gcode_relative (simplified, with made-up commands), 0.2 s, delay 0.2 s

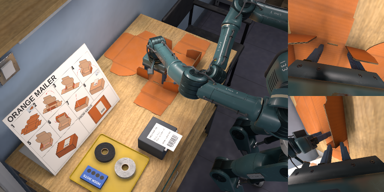R 463 105 66, 68 -1 -73, -73 0 -68, 25. L 591 83 15, 0 1 -100, 100 0 0, 76. Base. Camera 160 909 1143, 30 -51 -81, -86 -51 0

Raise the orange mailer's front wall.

T1 G91 G1 X0.0 Y0.0 Z0.0 A0.0 B0.0 C0.0 S23.5
T2 G91 G1 X21.3 Y-2.7 Z23.9 A0.0 B-5.0 C-0.6 S76.2
